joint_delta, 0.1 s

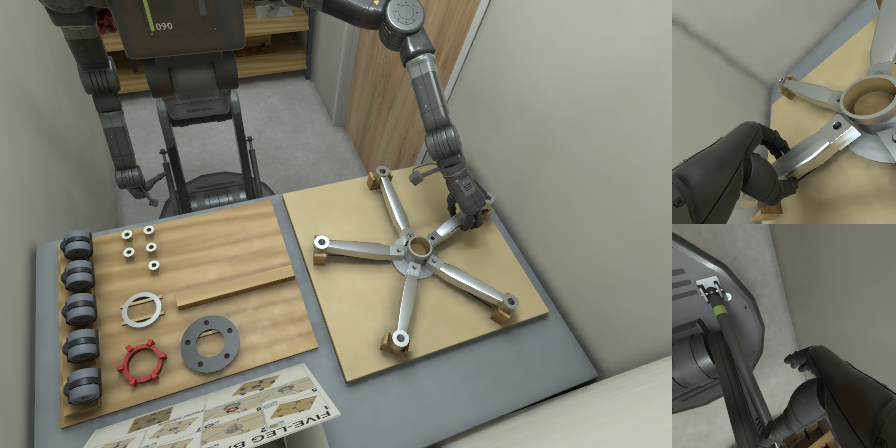R joints -21 5 -3 56 6 -65 60, -42 -210 488, -65 53 -54, 3 -69 -72, 96, tips 15 -12 123, 21 106 124, 4 106 125, -12 107 122, -28 104 102. L joints 79 58 -105 58 57 -33 43, 583 579 902, 3 22 -98, -94 -32 -10, 28, tips 15 -24 124, 24 -67 125, 6 -67 125, -10 -42 56, -22 -42 51. Torso joints 365. Base. Camera 1029 0 1776, -49 25 -84, 30 95 11

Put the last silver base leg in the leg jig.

R500500500500500500500500t500500500i500500500m500500500r500500500l500500500 L487494503488505512500485t502476493i498512497m500510496r500500501l501501501 B500500500
